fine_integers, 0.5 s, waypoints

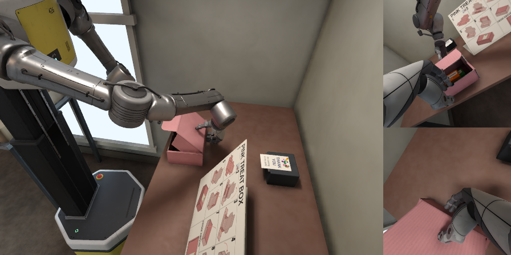R 658 -6 882, -69 45 -56, 67 12 -73, 63, tips 12 12 134, 25 90 135, 7 90 136, -12 91 132. L 435 6 939, 7 -1 -100, -99 11 -7, 22, tips 15 -31 135, 25 -71 135, 6 -67 135, -11 -71 131. Base. Camera 631 -760 1551, -3 76 -65, 100 3 -1
65811,-555,88201,-16151,-14684,2897,6252,1218,1152,13393,2523,9015,13550,659,9033,13552,-1186,9062,13173,43514,555,93863,-20614,23043,-872,2243,1522,-3053,13462,2529,-7109,13512,645,-6723,13455,-1111,-7102,13126,0,0,0

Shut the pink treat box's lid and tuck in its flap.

65149,-368,87811,-16435,-15202,2471,6291,1228,1119,13406,2519,8966,13550,654,8965,13553,-1182,9013,13174,44371,582,90118,-20035,22307,-2330,2538,1503,-3102,13458,2526,-7051,13510,635,-7369,13617,-1146,-7046,13122,-4,-3,4
